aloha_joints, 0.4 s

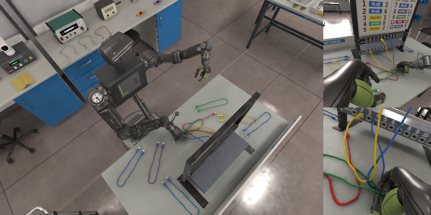R joints 35 2 -61 83 5 -67 72, 484 120 3, 0 33 -94, 100 -2 -1, 1, tips 17 35 106, 19 59 107, 7 43 72, -10 39 61, -21 39 55. L joints -3 54 47 104 102 -102 11, 332 418 287, -11 -63 -77, -99 16 0, 14, tips 15 -27 124, 15 -67 126, 6 -43 74, -10 -41 66, -22 -40 59. Torso joints 451. Base. Camera 808 -284 1322, -40 30 -87, 67 74 -6
[-0.045, 0.949, 0.824, 1.818, 1.780, -1.775, 0.198, 0.14, 0.015, -0.027, 0.124, 0.015, -0.067, 0.126, 0.006, -0.043, 0.074, -0.010, -0.041, 0.066, -0.022, -0.040, 0.059, 0.612, 0.029, -1.072, 1.454, 0.092, -1.174, 1.264, 0.01, 0.017, 0.035, 0.106, 0.019, 0.059, 0.107, 0.007, 0.043, 0.072, -0.010, 0.039, 0.061, -0.021, 0.039, 0.055, 0.451, 0.000, 0.000, 0.000]

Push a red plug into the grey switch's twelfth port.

[-0.046, 0.950, 0.825, 1.817, 1.781, -1.776, 0.198, 0.15, 0.015, -0.026, 0.124, 0.015, -0.068, 0.126, 0.006, -0.043, 0.074, -0.010, -0.041, 0.066, -0.022, -0.040, 0.059, 0.659, -0.058, -1.123, 1.434, 0.055, -1.274, 1.372, 0.09, 0.017, 0.030, 0.107, 0.017, 0.064, 0.108, 0.006, 0.043, 0.074, -0.010, 0.040, 0.065, -0.021, 0.039, 0.058, 0.450, 0.000, 0.000, 0.000]
